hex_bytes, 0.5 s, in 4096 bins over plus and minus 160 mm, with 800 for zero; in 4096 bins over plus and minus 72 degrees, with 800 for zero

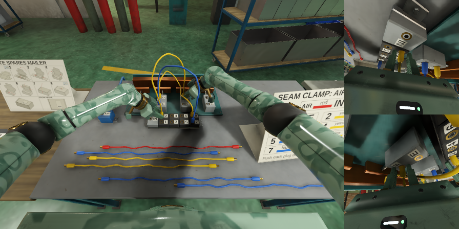R 70 499 526, -51 81 30, -51 -1 -86, 27. L -59 516 412, 57 81 16, -27 0 96, 27. Base. Head 0 52. Camera 573, 0 78 62, 100 0 0

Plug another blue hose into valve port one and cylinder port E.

84F7F565A7FA812805C118208036717FD815801C10800800800800800
